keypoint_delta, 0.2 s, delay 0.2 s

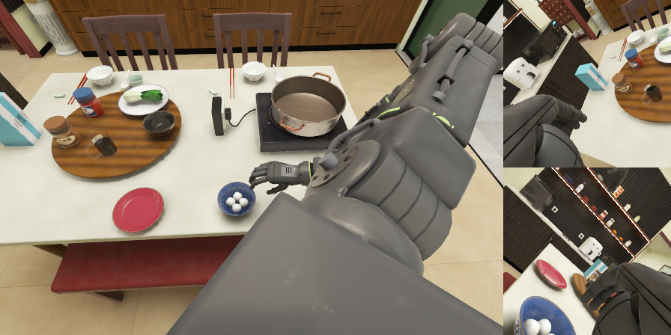R 27 561 340, -54 84 7, -84 -54 7, 42, tips 13 12 105, 18 66 106, 3 67 105, -10 67 102, -24 69 92. L -407 242 246, 0 100 0, 80 0 -60, 81, tips 13 10 103, 18 -89 104, 3 -90 105, -11 -90 102, -24 -88 86. Camera 688, 0 81 59, 100 0 0

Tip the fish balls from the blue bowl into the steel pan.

R506532493491498501486488493t500500500i500501500m500500500r500501500l500500500 L500500500500500499500500499
